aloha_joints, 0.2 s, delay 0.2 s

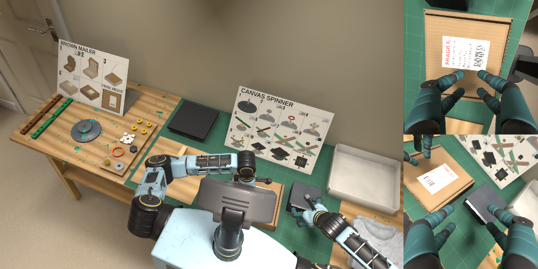R joints 34 80 -58 138 43 -46 104, 428 -193 155, 55 33 -76, 74 -62 26, 57, tips 18 -37 131, 19 37 131, -19 37 131, -19 -37 131. L joints 55 25 -70 104 59 -92 81, 432 25 113, 7 -12 -99, -98 -19 -4, 21, tips 19 19 131, 19 -18 131, -19 -19 131, -19 19 132. Torso joints 747. Base. Camera -227 -53 1270, 58 25 -78, 40 -92 0
[0.958, 0.440, -1.218, 1.807, 1.022, -1.603, 1.407, 0.19, 0.019, 0.019, 0.131, 0.019, -0.018, 0.131, -0.019, -0.019, 0.131, -0.019, 0.019, 0.132, 0.591, 1.402, -1.018, 2.415, 0.745, -0.799, 1.808, 0.51, 0.018, -0.037, 0.131, 0.019, 0.037, 0.131, -0.019, 0.037, 0.131, -0.019, -0.037, 0.131, 0.747, 0.000, 0.000, 0.000]

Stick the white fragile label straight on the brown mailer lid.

[0.747, 0.980, -0.944, 2.145, 1.197, -1.296, 1.390, 0.19, 0.019, 0.019, 0.132, 0.019, -0.018, 0.131, -0.019, -0.019, 0.131, -0.019, 0.019, 0.132, 0.613, 1.436, -0.993, 2.367, 0.996, -0.721, 1.771, 0.51, 0.018, -0.036, 0.131, 0.019, 0.037, 0.131, -0.019, 0.036, 0.131, -0.019, -0.037, 0.131, 0.746, 0.000, 0.000, 0.000]
